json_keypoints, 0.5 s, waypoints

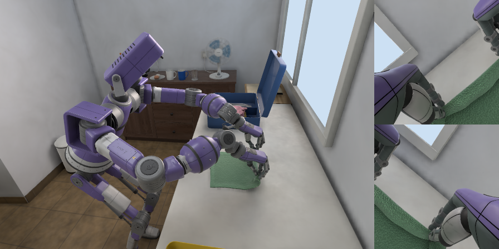R 716 -95 69, 21 1 -98, 96 16 21, 0, tips 15 38 125, 22 52 126, 2 51 125, -13 47 122. L 714 73 69, 21 0 -98, -97 13 -21, 0, tips 16 -36 125, 21 -51 126, 3 -50 125, -13 -47 122. Base. Camera 631 -801 690, -24 84 -49, 97 23 -7
{"right": {"points": [690.8, -95.4, 186.3, 706.7, -96.1, 66.9, 726.0, -93.0, 71.1], "thumb": [15.4, 38.5, 125.0], "index": [21.5, 52.3, 126.3], "middle": [2.3, 51.4, 125.2], "ring": [-12.8, 46.8, 121.6]}, "left": {"points": [688.1, 72.9, 185.8, 703.8, 74.2, 66.4, 723.2, 71.6, 70.6], "thumb": [15.5, -35.9, 124.6], "index": [21.2, -50.7, 125.8], "middle": [2.9, -49.9, 124.5], "ring": [-12.8, -47.0, 121.9]}, "base": [0.0, 0.0, 0.000]}

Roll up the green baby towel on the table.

{"right": {"points": [679.3, -95.7, 183.3, 702.1, -96.6, 65.0, 721.1, -93.5, 70.4], "thumb": [19.8, 76.8, 104.4], "index": [18.5, 28.1, 114.5], "middle": [4.7, 41.5, 119.8], "ring": [-12.7, 47.6, 121.6]}, "left": {"points": [675.8, 73.2, 182.7, 699.0, 74.5, 64.5, 718.1, 71.9, 70.0], "thumb": [20.0, -73.3, 104.9], "index": [18.5, -26.9, 113.5], "middle": [4.6, -41.0, 119.8], "ring": [-12.7, -47.8, 121.9]}}
